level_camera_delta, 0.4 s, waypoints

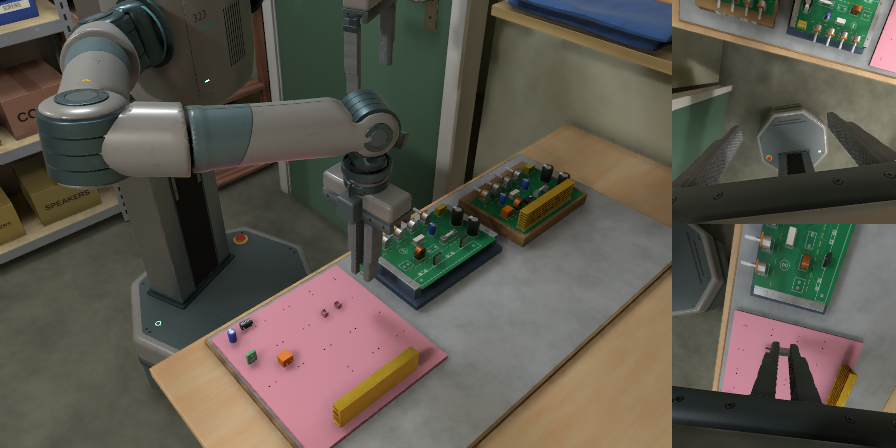R 29 649 677, -1 100 0, 72 1 -70, 15. L 53 488 1033, 0 100 0, -47 0 -88, 128. Base. Camera 753, -2 64 77, 100 2 0

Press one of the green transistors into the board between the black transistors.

R591501553499616499485 L500500500 B500500500
